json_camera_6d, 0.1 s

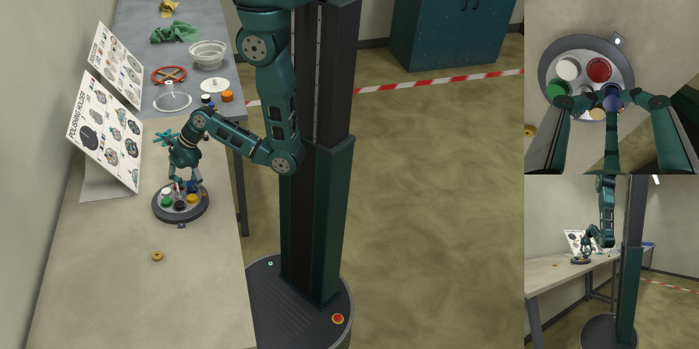R -229 26 1446, 4 76 65, 97 -18 15, 27, tips 0 -21 152, 19 11 152, -19 11 152. Base. Camera 1018, -4 -76 -65
{"arm": {"position": [-0.229, 0.026, 1.446], "rotation": [-0.231, -0.629, 0.742, 0.972, -0.181, 0.149], "gripper": 0.027, "thumb": [0.000, -0.021, 0.152], "index": [0.019, 0.011, 0.152], "middle": [-0.019, 0.011, 0.152]}, "base": [0.000, 0.000, 0.000]}

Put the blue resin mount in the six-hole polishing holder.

{"arm": {"position": [-0.229, 0.028, 1.447], "rotation": [-0.231, -0.630, 0.742, 0.972, -0.181, 0.149], "gripper": 0.012, "thumb": [0.000, -0.013, 0.149], "index": [0.010, 0.007, 0.148], "middle": [-0.009, 0.006, 0.148]}, "base": [0.000, 0.000, 0.000]}
